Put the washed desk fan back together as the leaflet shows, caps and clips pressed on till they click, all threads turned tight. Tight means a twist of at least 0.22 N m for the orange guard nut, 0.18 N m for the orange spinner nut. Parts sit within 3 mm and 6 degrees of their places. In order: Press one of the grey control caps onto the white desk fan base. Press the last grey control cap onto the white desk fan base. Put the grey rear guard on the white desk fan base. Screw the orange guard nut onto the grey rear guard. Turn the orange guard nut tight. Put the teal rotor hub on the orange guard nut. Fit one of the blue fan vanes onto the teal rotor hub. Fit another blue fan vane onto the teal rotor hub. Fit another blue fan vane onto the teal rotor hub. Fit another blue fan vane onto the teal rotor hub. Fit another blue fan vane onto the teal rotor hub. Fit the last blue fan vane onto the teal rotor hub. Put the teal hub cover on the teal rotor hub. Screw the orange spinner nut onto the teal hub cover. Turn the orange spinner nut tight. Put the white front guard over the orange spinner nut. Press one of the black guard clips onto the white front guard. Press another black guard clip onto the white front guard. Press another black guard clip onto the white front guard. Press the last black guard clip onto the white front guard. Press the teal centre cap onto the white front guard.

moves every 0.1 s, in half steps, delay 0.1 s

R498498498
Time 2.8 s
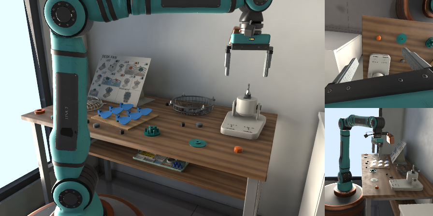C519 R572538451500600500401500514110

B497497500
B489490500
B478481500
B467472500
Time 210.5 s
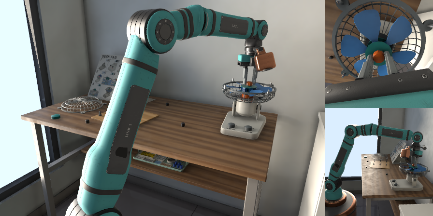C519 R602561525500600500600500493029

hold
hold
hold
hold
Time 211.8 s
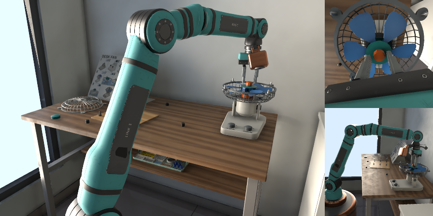C519 R602558525500600500597500477039

R400438527500480500500
R364458539500478500500
R343482544500476500500
R335500547500476500500
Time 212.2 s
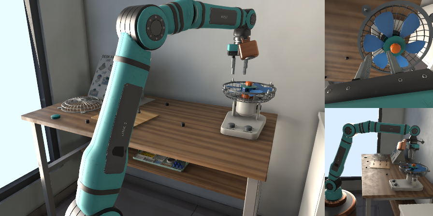C519 R581550531501600499599499490039

R331508546502478502500
R329512546502478502500
R328514548502478502500
R328514548500478500500
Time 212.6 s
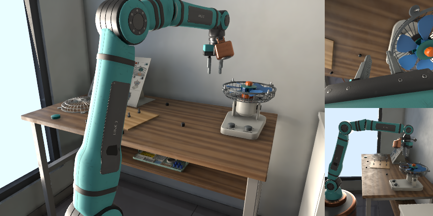C519 R558552538500600500600500501039

R328514548500478500500
R330514548500478500500
R328514548500478502500
R329514546500478502500
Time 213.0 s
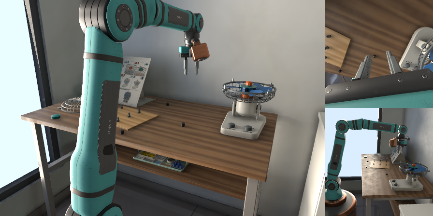C519 R531555546501600500599499512039

R328514548500478502500
R328516548502478502500
R330514548502478502500
R330514548502478502500
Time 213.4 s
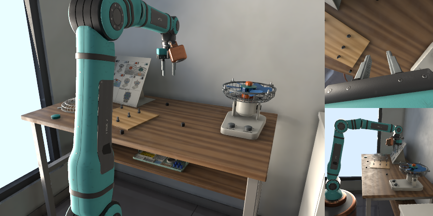C519 R505557554501600500597500524039

R330514548500478502500
R328516548500478500500
R328516548500478500500
R328514548502478502500
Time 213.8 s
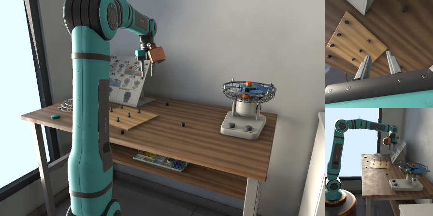C519 R478560561501600499593499536039

R330514548502478502500
R330514550502478502500
R330516550500478502500
R328516550500478502500
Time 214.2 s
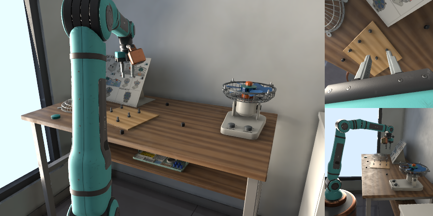C519 R452563569501600500589499547039

R330514548500478502500
R330516548500478502500
R330514550502478502500
R330518550502478502500
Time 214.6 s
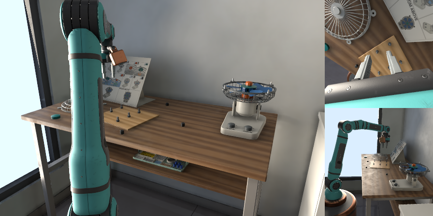C519 R425565577501600499582500557039

R330520550502478502500
R332526549500476502500
R347546545500476502500
R370574537500476502500
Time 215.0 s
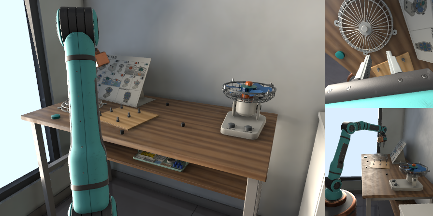C519 R399570585501600499575500567039

R408590528502478502500
R446592515502482502500
R477572507
R494542499
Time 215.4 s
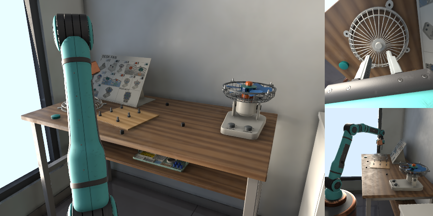C519 R387584588500600500567500574039

R500518498500498500500
hold
hold
hold
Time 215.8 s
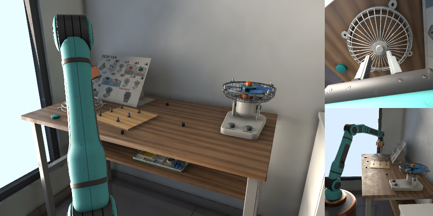C519 R387586588500600500567500575039

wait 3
R504496499
hold
R504496499
hold
hold
R502514498
R504532499
